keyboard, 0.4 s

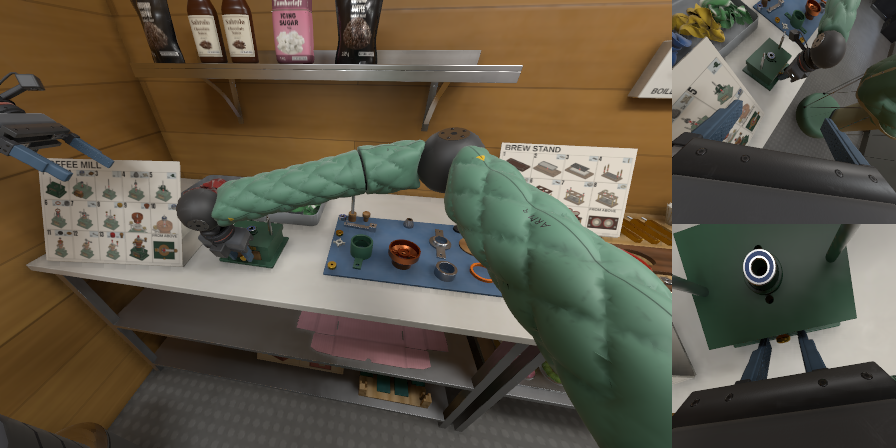R -264 442 466, 6 94 33, 98 0 -18, 38. L -521 175 451, 69 72 4, 21 -16 -96, 110. Camera 487, 0 58 82, 100 -1 0

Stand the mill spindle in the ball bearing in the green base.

R> d24 r67 w2 i2 q1 l1 L> s1
